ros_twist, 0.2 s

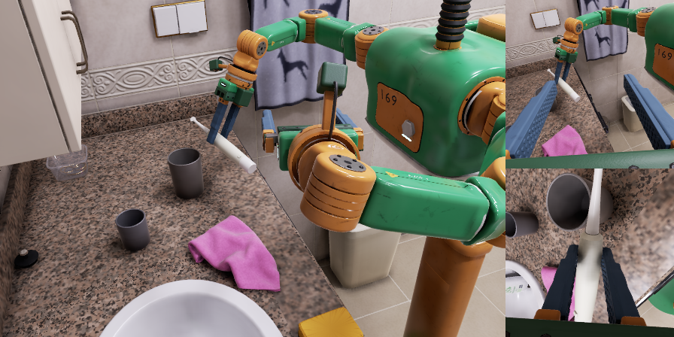R 402 -293 147, 47 10 -88, -80 -38 -47, 26. L 366 102 379, -28 -94 -19, -96 29 -3, 80. Camera 580 569 642, -24 -80 -56, -95 32 -5

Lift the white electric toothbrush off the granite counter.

right_twist: {linear: {x: 0.030, y: 0.211, z: 0.080}, angular: {x: -0.12, y: -0.48, z: 0.49}}
right_gripper: {position: 0.000}
left_twist: {linear: {x: 0.016, y: -0.015, z: -0.004}, angular: {x: 0.09, y: 0.06, z: 0.17}}
left_gripper: {position: 0.040}
